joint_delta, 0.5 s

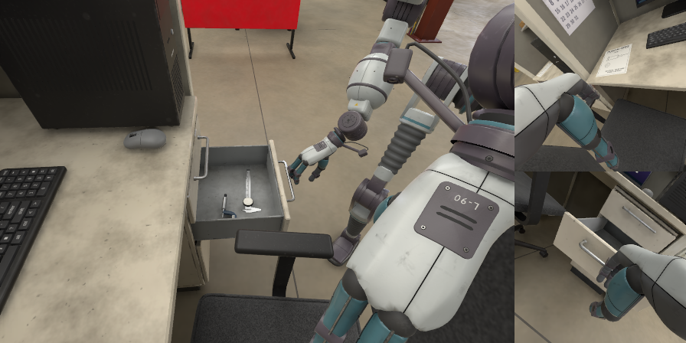R joints -32 13 -5 105 -62 -34 96, 170 -324 66, 15 -10 -98, 82 -54 18, 44, tips 22 24 153, 30 91 155, 6 86 153. L joints 56 16 -45 112 10 -99 48, 679 -27 502, 0 0 -100, -100 0 0, 119, tips 21 13 152, 30 -130 154, 6 -130 154. Torso joints 502. Camera 823 -57 782, -56 -42 -71, -63 77 4

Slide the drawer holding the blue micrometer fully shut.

R580573528466621495453504t499499500m499508502 L502499500500500499500500 T499
